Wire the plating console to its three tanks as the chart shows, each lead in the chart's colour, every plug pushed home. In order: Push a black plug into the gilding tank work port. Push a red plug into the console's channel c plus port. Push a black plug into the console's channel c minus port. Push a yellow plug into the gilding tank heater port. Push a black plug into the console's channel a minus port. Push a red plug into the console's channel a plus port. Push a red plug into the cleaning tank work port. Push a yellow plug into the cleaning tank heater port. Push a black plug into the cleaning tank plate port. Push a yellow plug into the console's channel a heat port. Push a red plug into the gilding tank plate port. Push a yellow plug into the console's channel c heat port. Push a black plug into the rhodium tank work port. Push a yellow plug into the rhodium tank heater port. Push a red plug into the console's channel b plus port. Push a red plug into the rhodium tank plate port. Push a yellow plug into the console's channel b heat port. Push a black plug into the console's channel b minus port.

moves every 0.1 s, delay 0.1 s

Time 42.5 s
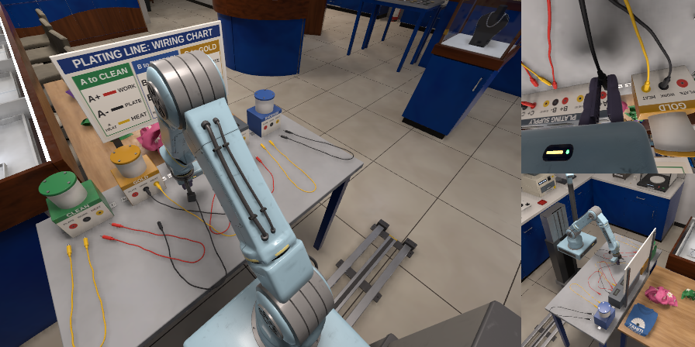C546 R433661391483597520424500435010e472546342

R514508544
R507514537
R497516526
R491515519
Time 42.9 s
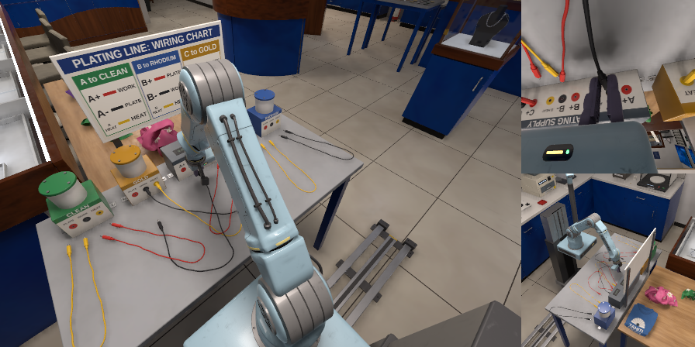C546 R436666407482597519425500434010e476555354

R490509513
R493503509
R497499505
hold
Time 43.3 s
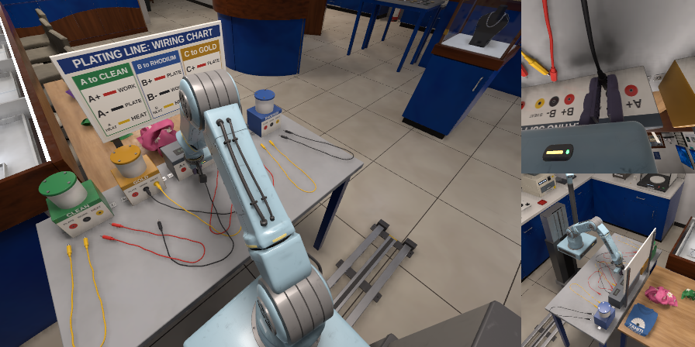C546 R433668411482596520425500434010e474559356

hold
hold
R499500500
R496501500
R495501501
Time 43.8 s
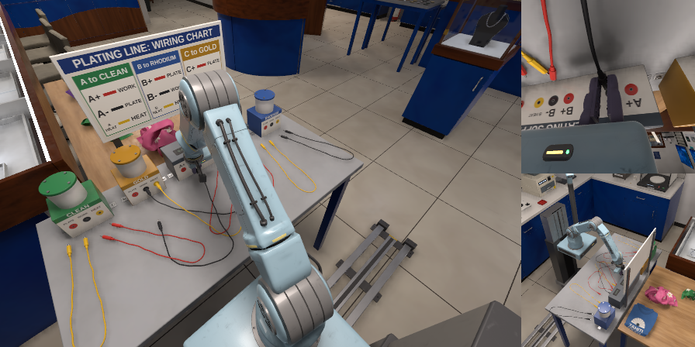C546 R432668411482596520425500434010e473559356

R496501503
R497500503
R497500503
R496500504
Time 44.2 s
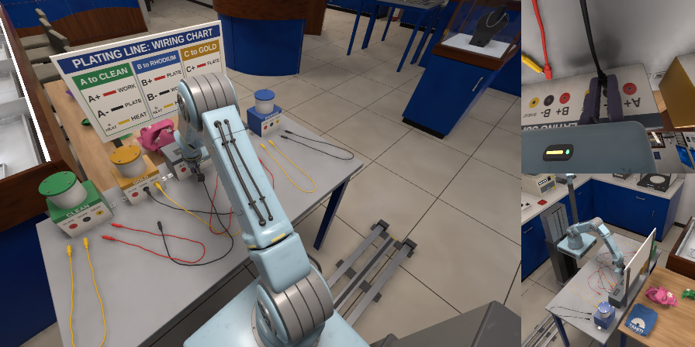C546 R431668413482596520425500434010e472560357

R497500504
R496500504
R496500504
R495501505
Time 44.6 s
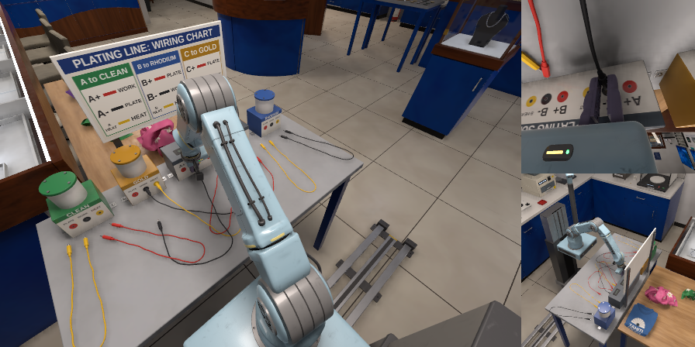C546 R430668414483597519425500434010e471561357

R495500505
R495500506
R494501507
R494501507501499501500
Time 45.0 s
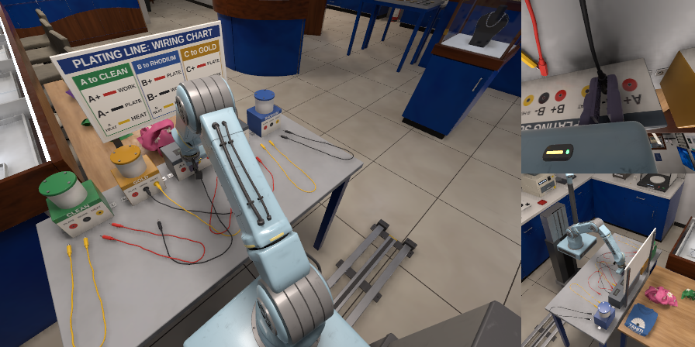C546 R428668415483597519425500434010e471562358

hold
hold
R497500502
R499500500501500501510
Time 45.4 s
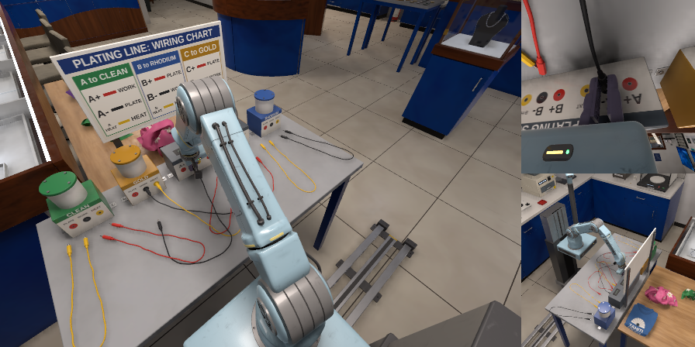C546 R428668415483597519425500434010e471563358

R500500500501500501508
hold
hold
R500499499
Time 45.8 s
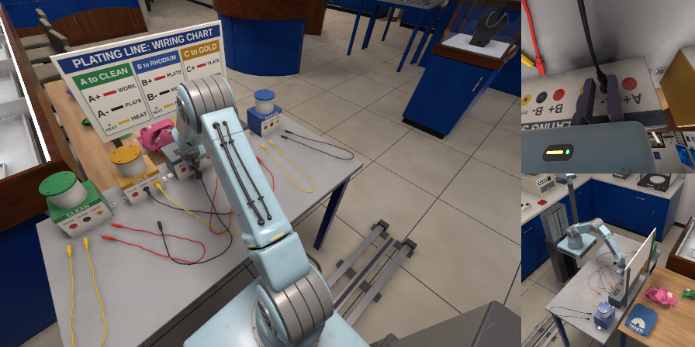C546 R428668415482596520425499434018e471562358

R502493495499500499500
R503487489
R496484477500498500500
R487484466500496500503
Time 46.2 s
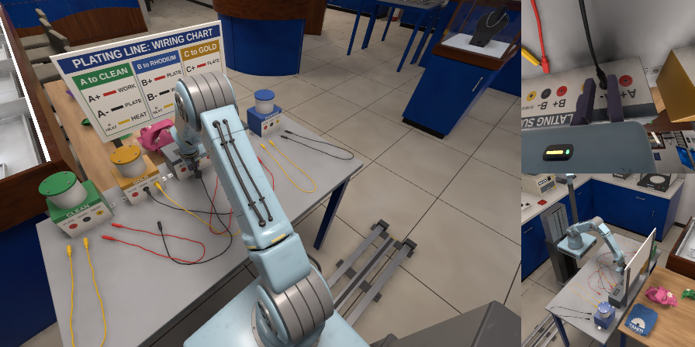C546 R428663410483597519426500433018e472557354

R476489461500494500500
R471496462500493500500
R468499461499491500500
R467498460500489500500
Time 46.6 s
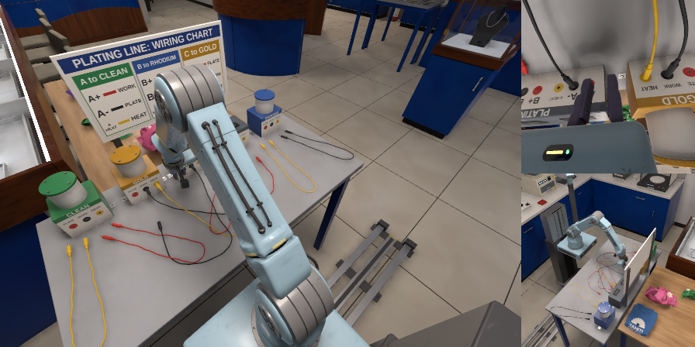C546 R417660392481597516434499425021e466552344

R468499461500489500500
R467500460500488500500
R468499460500488501500
R467498459500488501500
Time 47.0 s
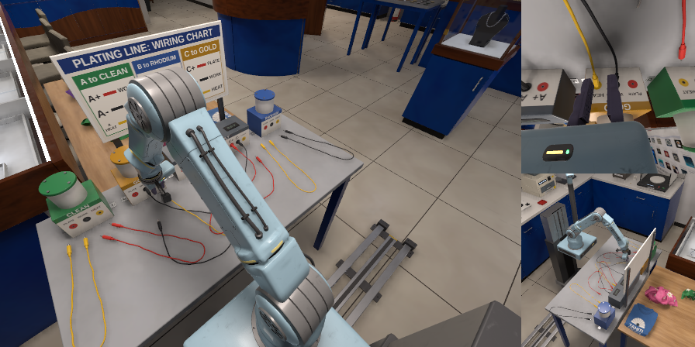C546 R405660377478597514446500416021e461551338

R468498460500488500500
R468499461500488500500
R468499461500489501500
R467500461500490501500
